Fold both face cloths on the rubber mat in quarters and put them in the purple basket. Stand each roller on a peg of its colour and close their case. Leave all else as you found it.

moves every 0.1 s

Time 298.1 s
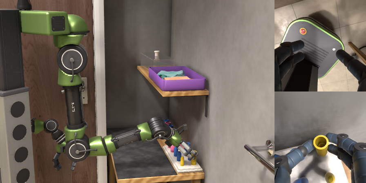C514 R563667625576565497499497400019t500482646i512518646m488519647e436648598 L406710676500600500598500481055t500537645i512464647m488464646e308638652

Rt500498500i500503500m500503500
Rt500497500i500504500m500504500
Rt500496500i500504500m500504500
Rt500495500i500502500m500501500
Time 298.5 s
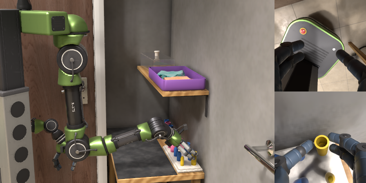C514 R563667625576565497499497400027t500479646i512522646m488524647e436648598 L406710676500600500598500481055t500537645i512464647m488464646e308638652

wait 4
Ri500501500
hold
hold
R500498500
R500496500
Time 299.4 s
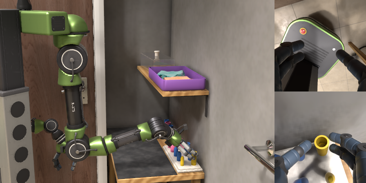C514 R563667625576565497499497400030t500476646i512523646m488523647e436648598 L406710676500600500598500481055t500537645i512464647m488464646e308638652

R499491500
R499487499
R499482499
R499479500
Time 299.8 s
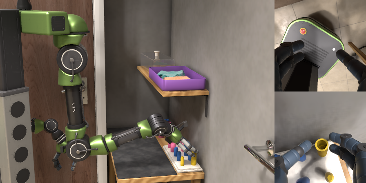C514 R563663625576565497499498400030t500476646i512523646m488523647e437648598 L406710676500600500598500481055t500537645i512464647m488464646e308638652

R498477506500499500500
R495478513500497500500t500499500m500501500
R492481523501495500500
R489486531502493500500i500501500
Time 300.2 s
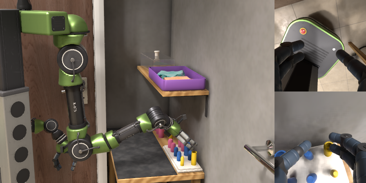C514 R561656630576565500502498400031t500475646i512523646m488524647e439648598 L406710676500600500598500481055t500537645i512464647m488464646e308638652

R487491539502492501500
R486495542502491501500t500499500i500501500m500501500
R485497544502491501500
R485498545502491500500t500499500i500501500m500501500
